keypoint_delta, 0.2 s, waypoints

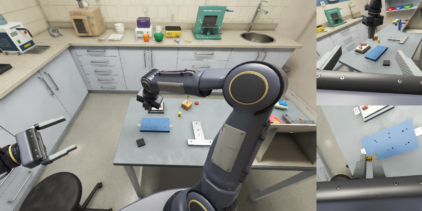R -51 491 474, -14 95 28, 92 23 -31, 11. L -321 396 262, 79 7 61, 57 29 -77, 110. Base. Camera 644, 0 70 71, 100 0 0

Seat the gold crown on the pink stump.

R525500560510503493491496507 L500500500500500501500500500 B500500500
